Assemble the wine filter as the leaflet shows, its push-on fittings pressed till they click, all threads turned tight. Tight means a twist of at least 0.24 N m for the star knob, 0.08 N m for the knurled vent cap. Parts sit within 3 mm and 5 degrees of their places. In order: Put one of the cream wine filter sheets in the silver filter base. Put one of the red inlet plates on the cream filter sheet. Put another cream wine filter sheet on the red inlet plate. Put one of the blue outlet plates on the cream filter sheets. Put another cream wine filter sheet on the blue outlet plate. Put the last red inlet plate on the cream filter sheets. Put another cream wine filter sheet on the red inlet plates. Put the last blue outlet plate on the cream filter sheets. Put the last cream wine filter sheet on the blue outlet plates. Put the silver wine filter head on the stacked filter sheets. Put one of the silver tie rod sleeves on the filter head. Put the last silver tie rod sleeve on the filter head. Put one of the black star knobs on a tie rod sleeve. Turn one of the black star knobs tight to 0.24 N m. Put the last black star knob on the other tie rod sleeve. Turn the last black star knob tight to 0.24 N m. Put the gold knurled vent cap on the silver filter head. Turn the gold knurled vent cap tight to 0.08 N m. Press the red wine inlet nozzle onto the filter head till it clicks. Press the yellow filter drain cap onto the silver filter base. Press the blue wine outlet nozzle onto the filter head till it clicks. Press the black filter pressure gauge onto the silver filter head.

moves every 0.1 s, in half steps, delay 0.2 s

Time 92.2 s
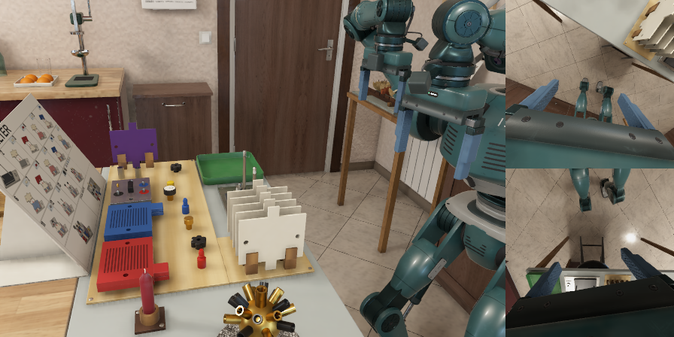C524 R579563491500600500545500411110e582521565 L573563402501600500454500589110e646522398

hold
R500496500 L500496500
R500484500e500486500 L500486500e500486500
R500470500e500468500 L500470500e500468500
R500460500e500458500 L500458500e500458500
R500450500e501456498 L500450500e499458502
R500450500e501458498 L500452500e499458502
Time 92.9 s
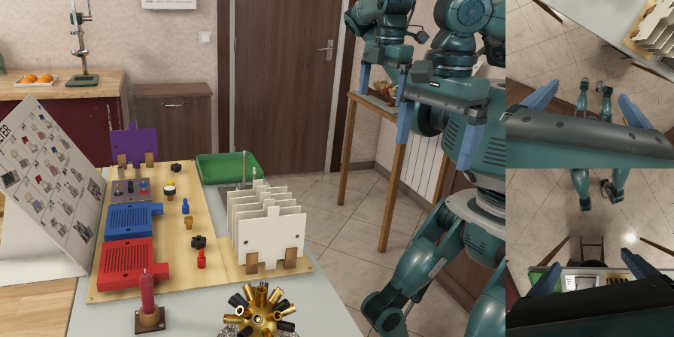C524 R579558491501600500545500411110e582517565 L573558402501600500454500589110e646519398

R500456500e500458500 L500456500e499458502
R500460500e500460500 L500458500e500458500
R500458500e500460500 L500458500e500460500
R500460500e500460500 L500460500e500460500
R500462500e500460500 L500462500e500460500
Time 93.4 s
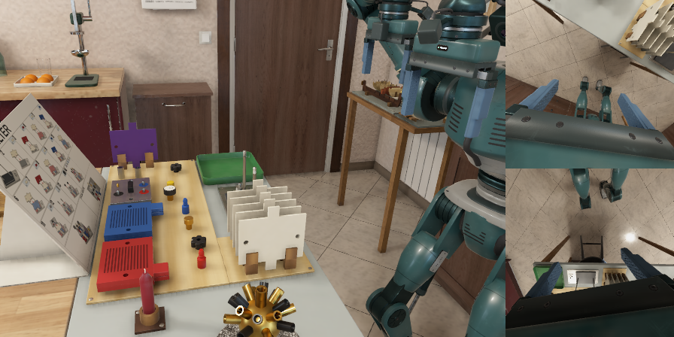C524 R579545491500600500545500411110e583505565 L573545402501600500454500589110e646507399

R500462500e500460500 L500462500e500460500
R500462500e500460500 L500462500e500460500
R500466500e499460502 L500466500e501460498
R500478500e497468503 L500478500e502466494
Re497486501
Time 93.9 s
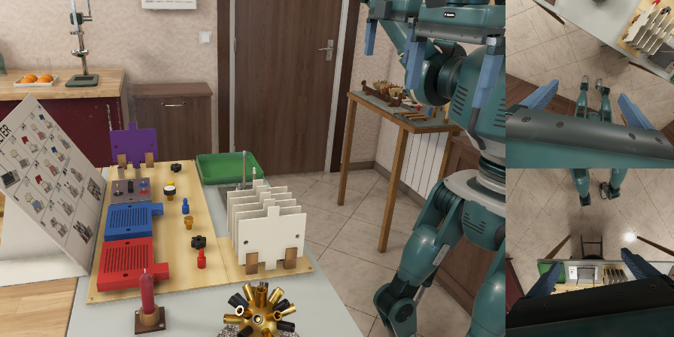C524 R579534491500600500545500411110e583494565 L573534402501600500454500589110e646496399

hold
hold
hold
hold
B502499499
B510497492
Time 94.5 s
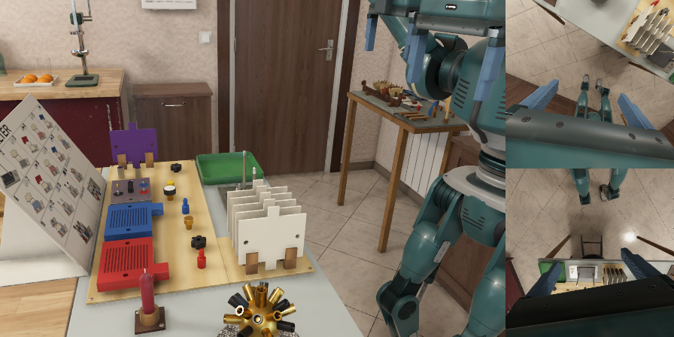C524 R579532491500600500545500411110e582490565 L573533402501600500454500589110e646492398

B523493480
B536488469
B546484461
B552481455
B554480453
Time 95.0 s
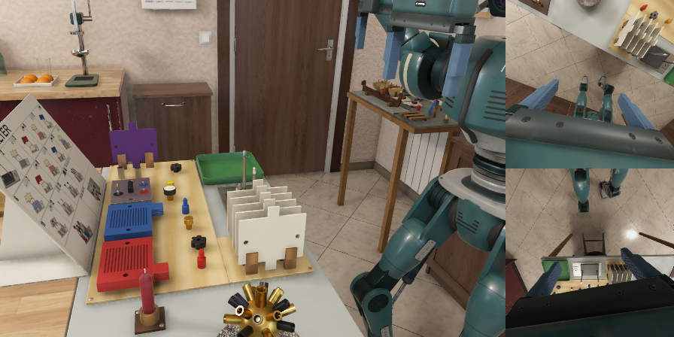C524 R570532494500600500540500408110e577490568 L559532406500600500459500591110e632492398

B552482455
B545485462
B535488470
B522492481
B509497492
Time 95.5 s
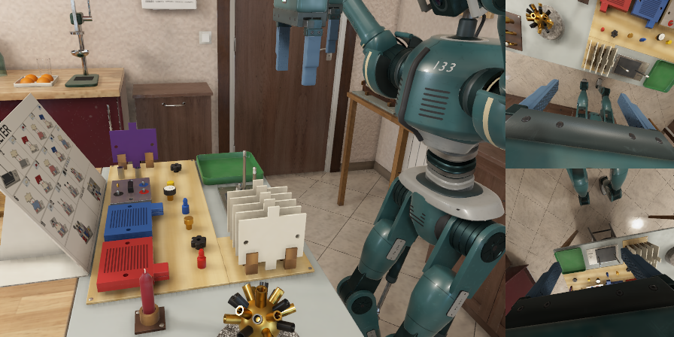C524 R540533508501600500524500403110e560490580 L514533423501600500475501597110e586492403

hold
hold
hold
hold
hold
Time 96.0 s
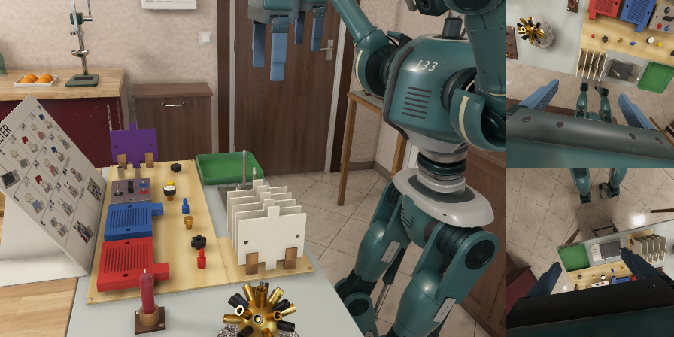C524 R535532511500600500521500402110e557490582 L507532427501600500478500598110e577492405

hold
hold
hold
R500502494496500499500
R500504483493502497500
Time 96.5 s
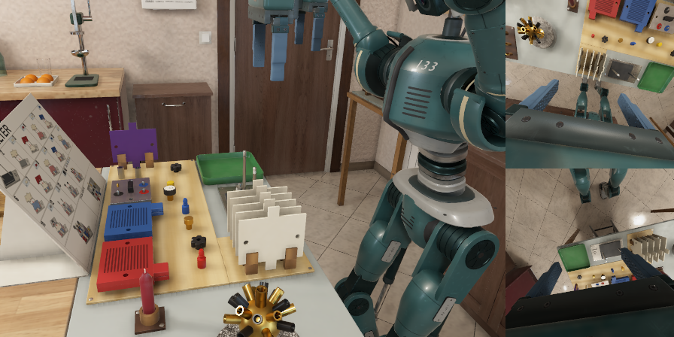C524 R535532511500600500521500402110e557490582 L507532428501600500478500598110e576492405

R502504473488504493500
R502504462482504491500
R501504451476506489500
R503504441469508486500
R502500432464510482500e482516497
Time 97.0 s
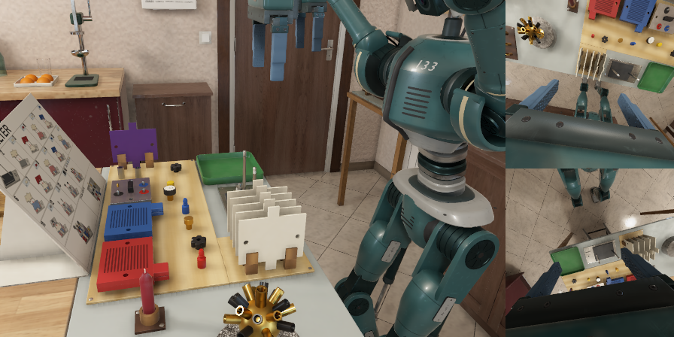C524 R535533505505599490518490402110e555492582 L506532428501600500478500598110e576492405

R501492425461514479500
R497486418458518475500
R492476414456522470500
R487468411453526467500
R478458412450530464500
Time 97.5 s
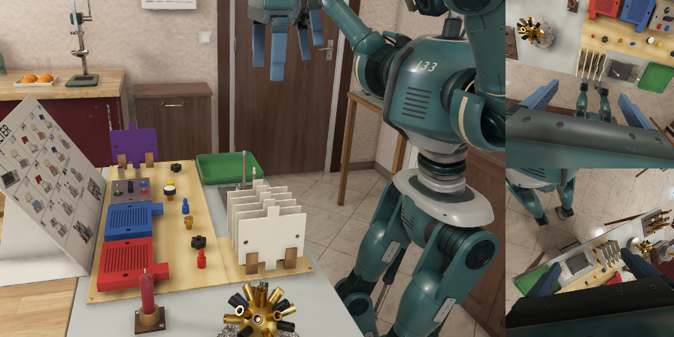C524 R535532486518588456502455411110e548497580 L506532428501600500478500598110e576492405

R464448416447534459500
R448442423447538454500e469538497
R429438433446542450500e471540498
R411440447448546446500
R390446463449550442500
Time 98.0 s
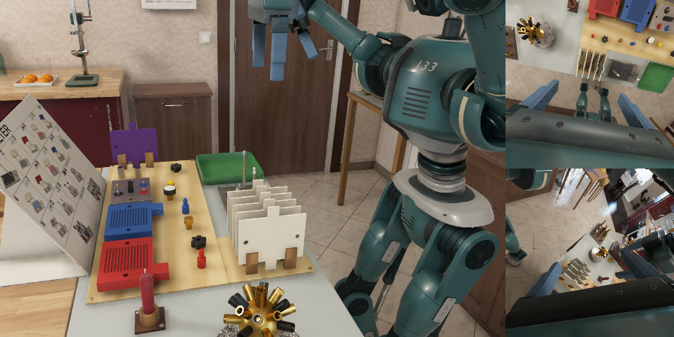C524 R526520463523549416457428446110e539506578 L506532428501600500479500598110e576492405

R373456480450554440500
R358468495452556441500
R353480510455556444500
R350492522461558451500
R355504528467560457500e482532480
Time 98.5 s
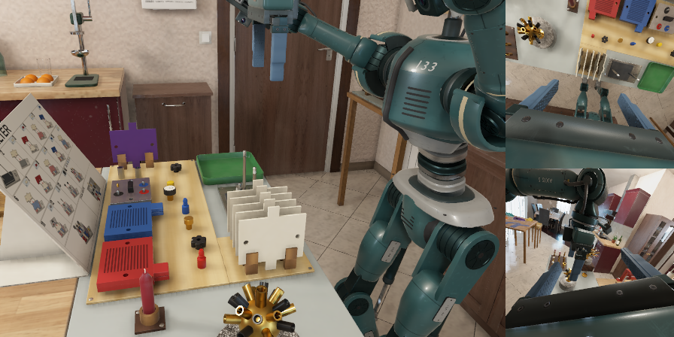C524 R495507454489499401412453510110e531519577 L506532428501600500479500598110e576492405

R364516532477560465500e481528471
R376532534487560467500e481524465
R392548536496556466500e484520464
R410564539505552465500e486520465
R428580539510548461500e488520465
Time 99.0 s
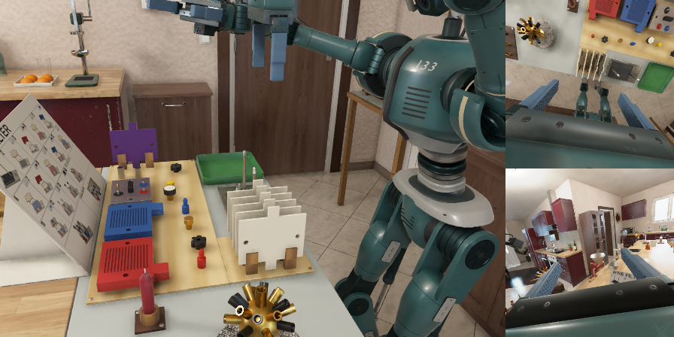C524 R457510463435488425425496566110e526528571 L506532428501600500479500598110e576492405

R448590536516542459500e489518466
R466596532517534460500e491518469
R482596530519528460500e492518471
R496592526520524458500e492516469
R507586522519518460500e495514474
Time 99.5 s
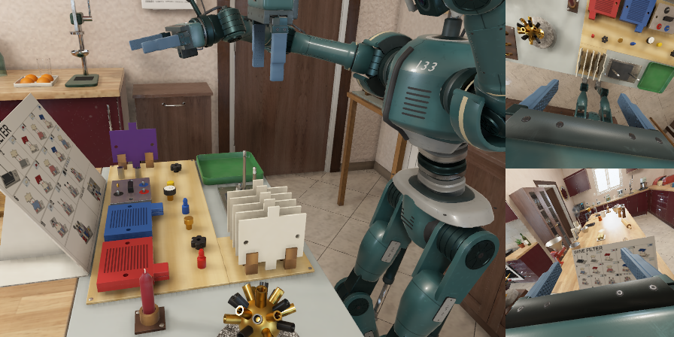C524 R439533473412523459460509591110e522533562 L506533428501600500478500598110e576492405

R514578518520512465500e496512477
R520566514518508468500e497510480
R521554512514506473500e497510484
R521544508511506476500e499510487
R517534506509504482500
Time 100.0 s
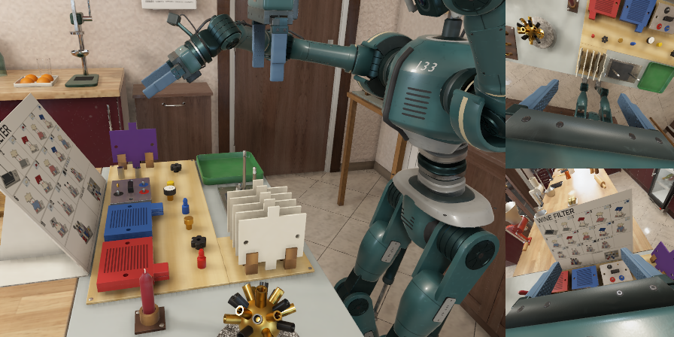C524 R442556479421558479477503597110e521537555 L506533428501600500478500598110e576492405

R513522505507502488500
R507512503
R502504501501500498500
hold
hold
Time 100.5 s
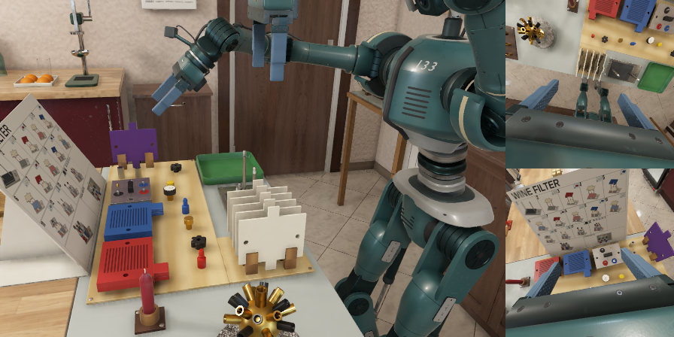C524 R446564481430571486480499598110e520539553 L506533428501600500479500598110e576492405

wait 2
L499504502502498501500
L499508508504494500500
L499514513507492498500
L500518517510488497500
L500522522513484499500
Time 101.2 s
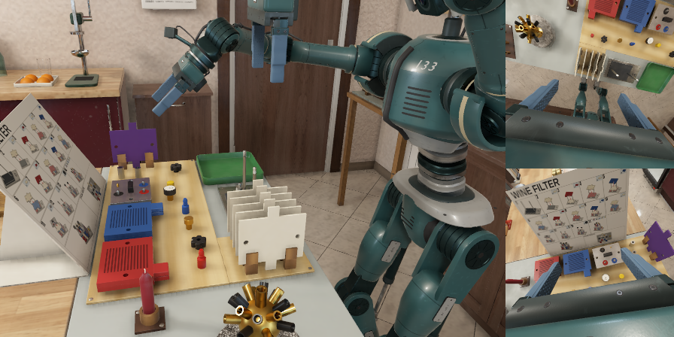C524 R446564481431571486480499598110e520539553 L506533428501600501476499597110e576492404

L501526526516480497500
L501530530519476494500
L502532535521472491500
L504534540523468490500
L508534546526464488500
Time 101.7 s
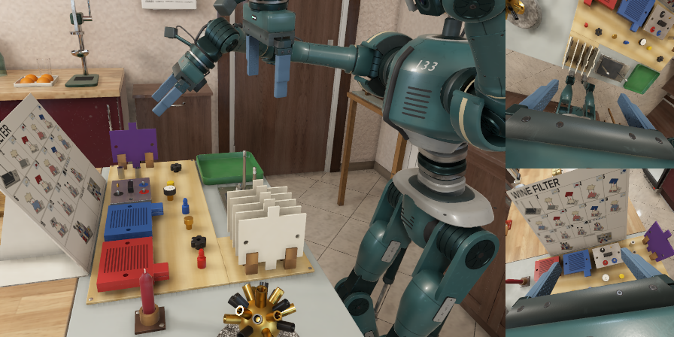C524 R446564481431571486480499598110e520539553 L507540435502599515460488591110e575494401

L511534551528460483500
L512532554530456477500
L510530557533452474500
L511526560535448470500
L513520561535444464500
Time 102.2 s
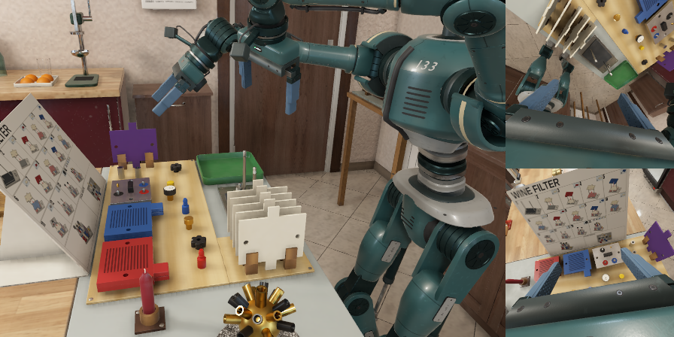C524 R446564481431571486480499598110e520539553 L509550448507591540428477565110e574499396

L512512564538440457500
L505502566540438451500
L497492565541436447500
L488480566545434444500e498530476
L476468564549430439500e497534475
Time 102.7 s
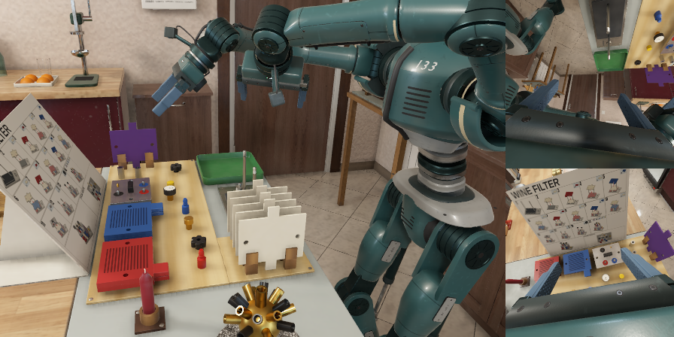C524 R446564481431571486480499598110e520539553 L512554466506569572401497510110e574505390

L460452555554430437500e497532480
L447440544555430440500e497528484
L437434530555432444500e496524488
L433430513557436447500e495522490
L430434497556438449500e494522493
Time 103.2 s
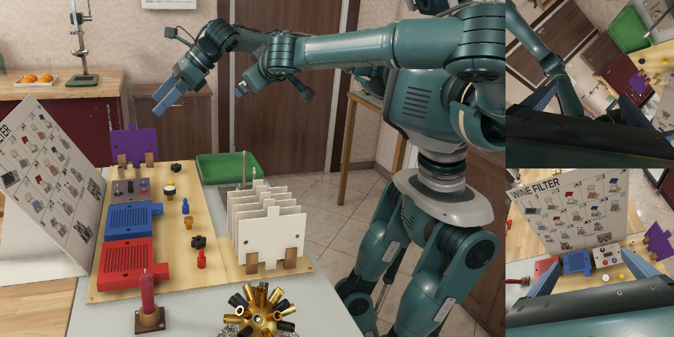C524 R446564481431571486480499598110e520539553 L503544482479533592428559463110e573513385

L433442485558440449500
L440454473559442447500
L444468462560444444500
L452486456560446444500e490520498
L461506451559448441500
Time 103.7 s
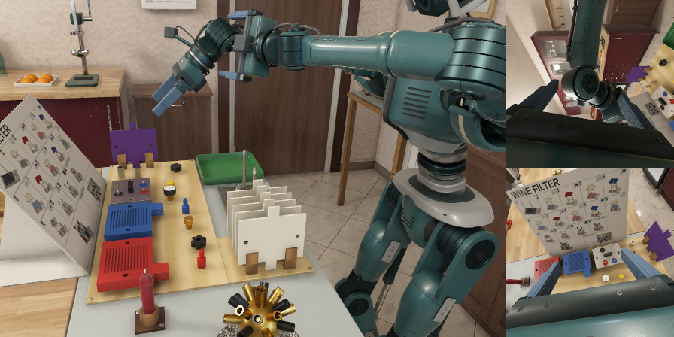C524 R446564481431571486480499598110e520539553 L485528481437508577491598482110e571518384

L472520449559450441500
L483536449556448442500
L493546450554448443500
L504554455551450445500
L514560456548452448500
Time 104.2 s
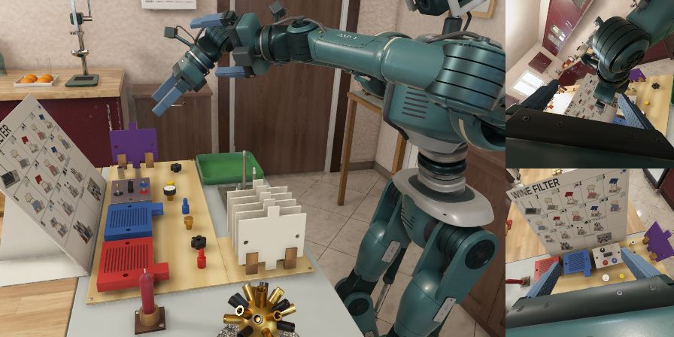C524 R446564481431571486480499598110e520539553 L476531467412519544539581544110e569524383

L525562458543452450500
L532562461537452452500e492514503
L540558468532454456500e489516507
L543554471526456459500e492512503
L547548473522458464500e494508504
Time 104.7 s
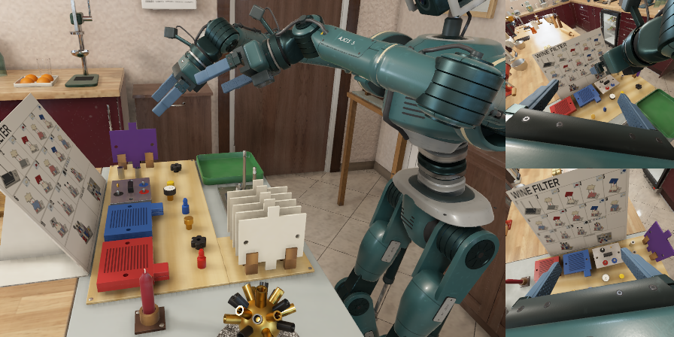C524 R446564481431571486480499598110e520539553 L481547456415550516535530589110e567528384

L548542475517462466500e495510502
L545534478514466469500e495510502
L541528481510470474500e495510502
L541526483507472477500e495510502
L535520486505476481500e498506499
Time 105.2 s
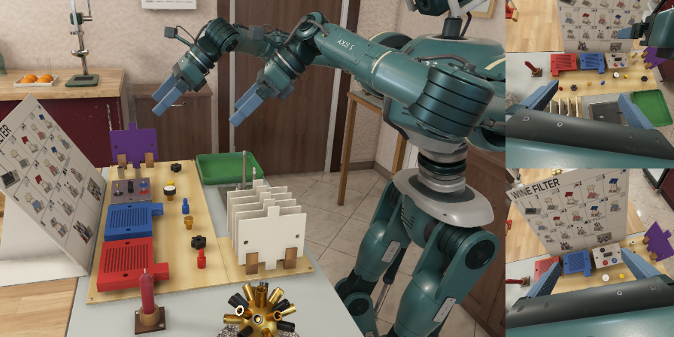C524 R446564481431571486480499598110e520539553 L493559448434575500503503600110e566531384

L530516488504480484500e497506501
L525510490502486488500e497506501
L517508494501490492500
L510504495500492496500
L505502498
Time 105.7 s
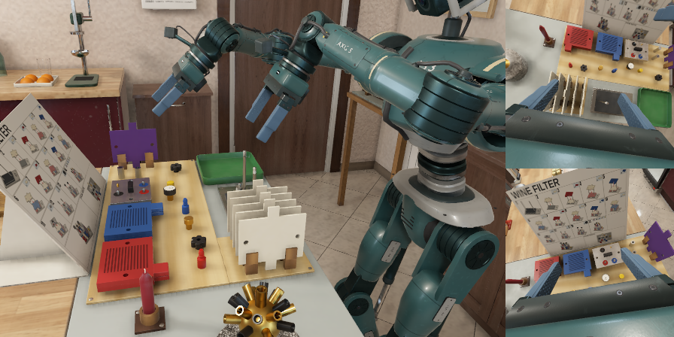C524 R446564481431571486480499598110e520539553 L503564445449585491483500598110e565533385

L502500501501500498500
L500500500
hold
hold
L500514500500500500460
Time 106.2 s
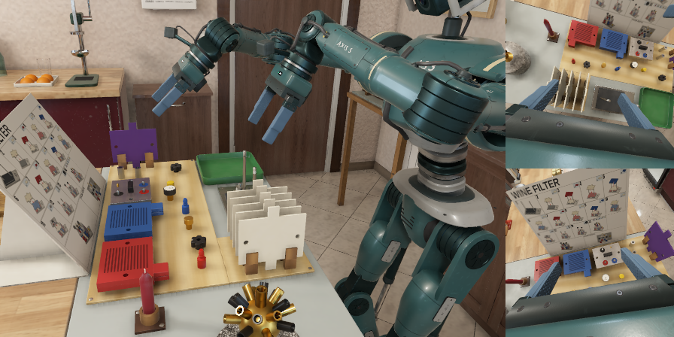C524 R446564481431571486480499598110e520539553 L504565444451587490479500598110e565533385

L500532500500500500460
L500562500500498500460
L497582501501498498460
L497584501501500498460
L499572502500500500460
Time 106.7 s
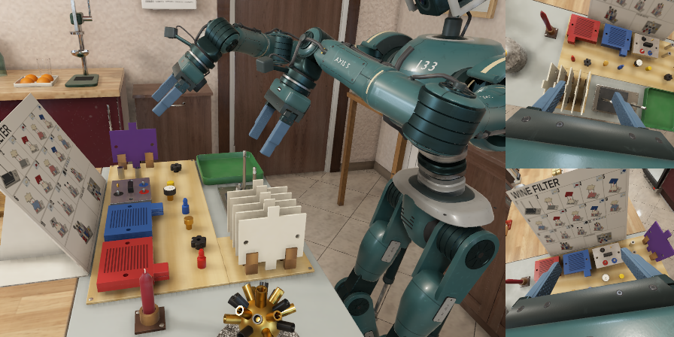C524 R446564481431571486480499598110e520539553 L504575444452587489479500598083e564537384

L500546500500498500460
L500520500500498500460
L500506500500500500467
hold
hold
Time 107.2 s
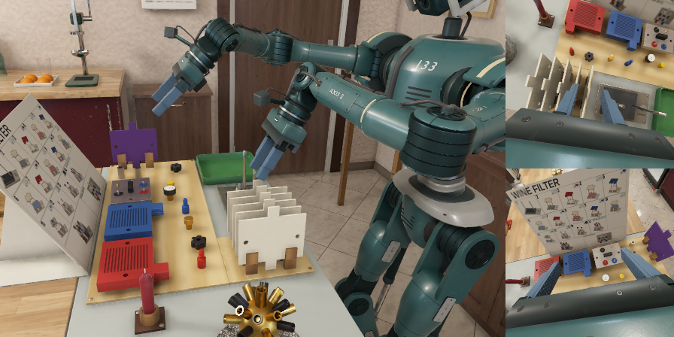C524 R446564481431571486480499598110e520539553 L504588444452587489478500597038e564546384

L500500500
hold
hold
L502508501
L502518501
L500524500e500504500
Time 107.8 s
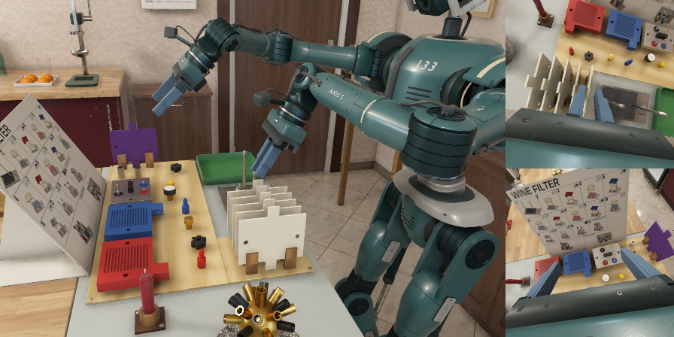C524 R446564481431571486480499598110e520539553 L504589444452587489478500598018e564546383

L500526500
L500524500
L500520500
L500510500
hold
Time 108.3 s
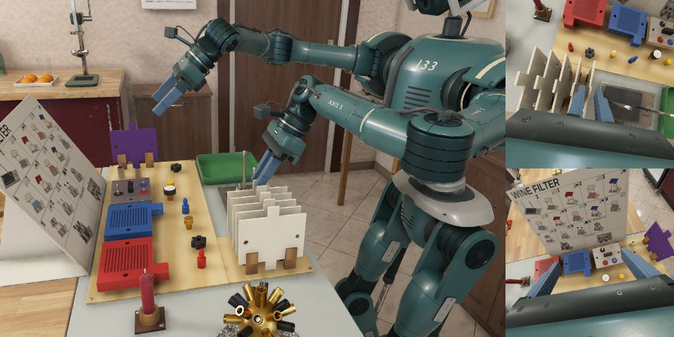C524 R446564481431571486480499598110e520539553 L504595444452587489478500598018e564548383

hold
L500500500500500500482
hold
hold
hold
hold
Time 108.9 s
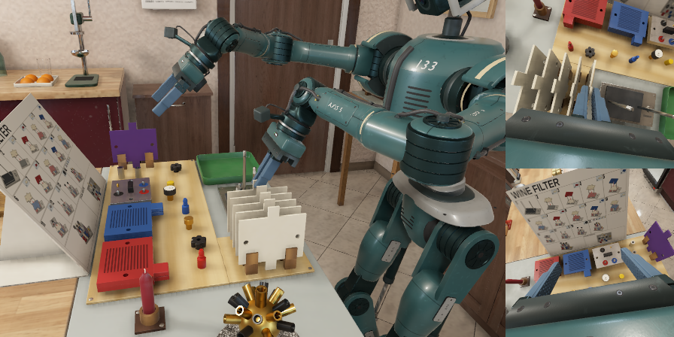C524 R446564481431571486480499598110e520539553 L504596444452587489478500598004e564549383

hold
L500484500500500500500
L500462500
L501430503499504502500
L501404503498510506500
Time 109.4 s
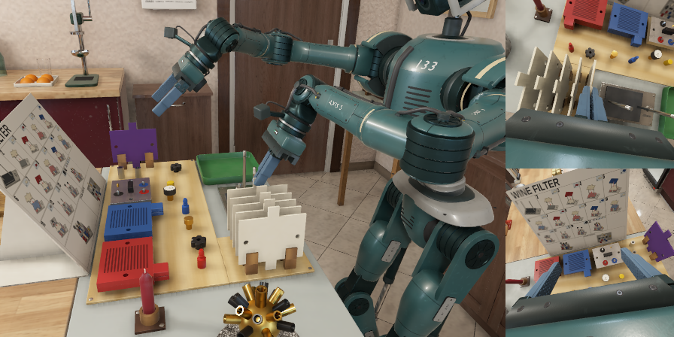C524 R446564481431571486480499598110e520539553 L504593444452587489478501598003e564548383

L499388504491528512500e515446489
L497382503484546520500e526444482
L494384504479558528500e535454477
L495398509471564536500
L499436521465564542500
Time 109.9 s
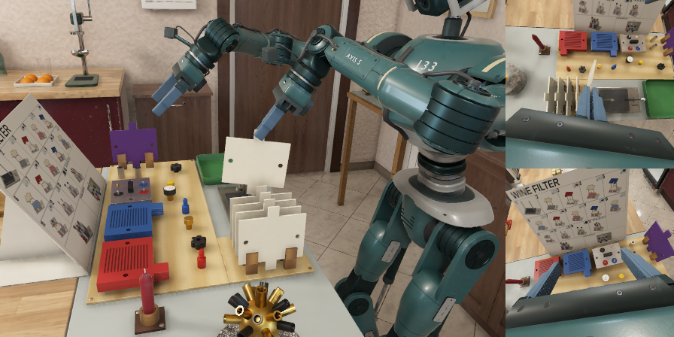C524 R446564481431571486480499598110e520539553 L504565445440580496504508600003e567536381

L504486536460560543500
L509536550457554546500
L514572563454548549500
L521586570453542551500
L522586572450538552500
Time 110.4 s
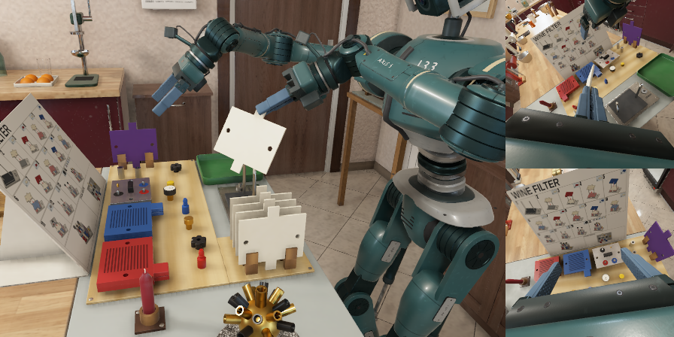C524 R446564481431571486480499598110e520539553 L505559454415551513543552573003e574536375

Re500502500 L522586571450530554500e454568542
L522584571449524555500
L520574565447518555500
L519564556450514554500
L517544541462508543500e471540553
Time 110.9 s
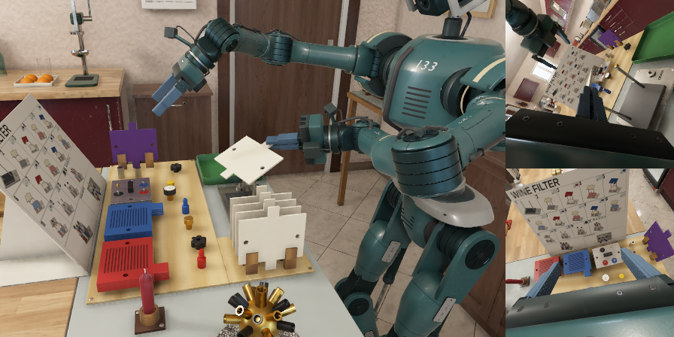C524 R446564481431571486480499598110e520539553 L512584474404515526521595524003e563555385

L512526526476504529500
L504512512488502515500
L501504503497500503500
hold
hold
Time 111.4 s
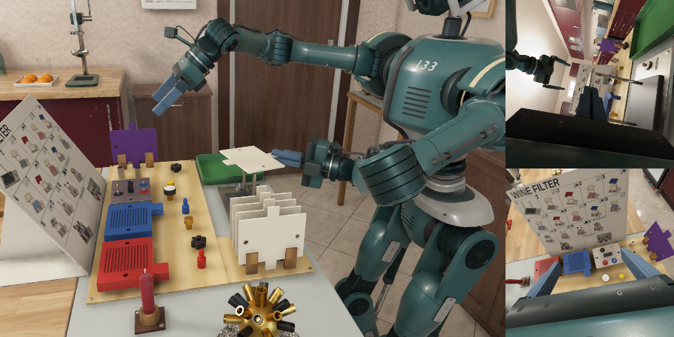C524 R446564481431571486480499598110e520539553 L515593482405493530492600498003e556565398

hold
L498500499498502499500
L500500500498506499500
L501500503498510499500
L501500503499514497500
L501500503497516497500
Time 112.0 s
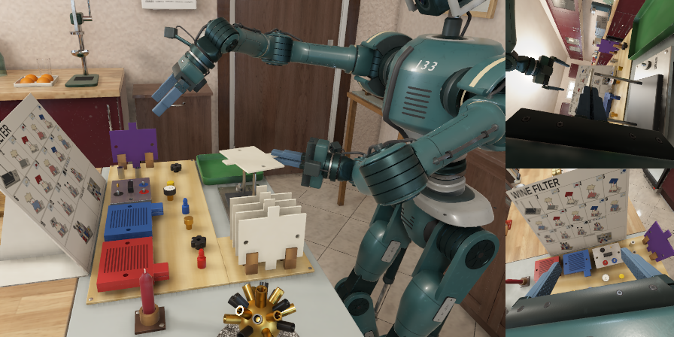C524 R446564481431571486480499598110e520539553 L515593482405494532493600498003e557564397

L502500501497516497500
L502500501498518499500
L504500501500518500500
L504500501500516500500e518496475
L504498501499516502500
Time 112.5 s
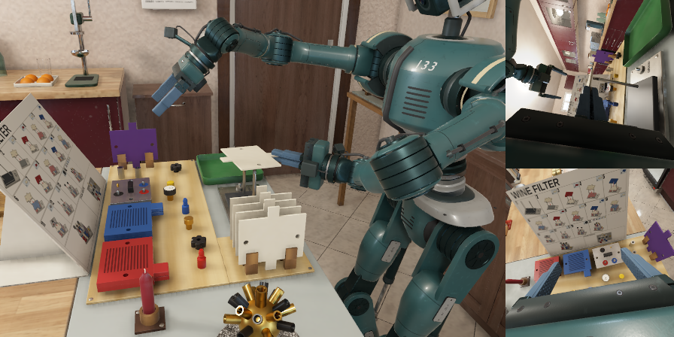C524 R446564481431571486480499598110e520539553 L515593482411497546495600497003e559559391

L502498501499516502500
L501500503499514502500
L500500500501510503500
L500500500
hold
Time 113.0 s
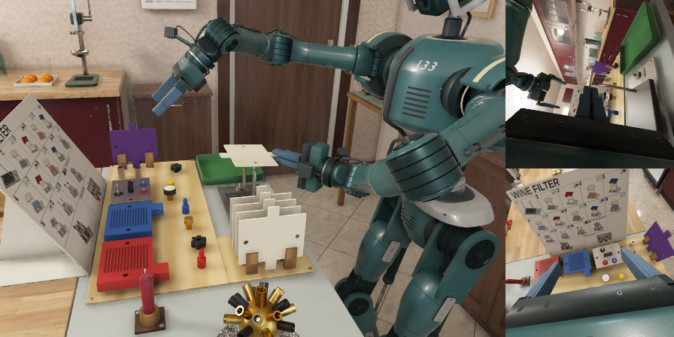C524 R446564481431571486480499598110e520539553 L516593483419496558493600497003e563557386

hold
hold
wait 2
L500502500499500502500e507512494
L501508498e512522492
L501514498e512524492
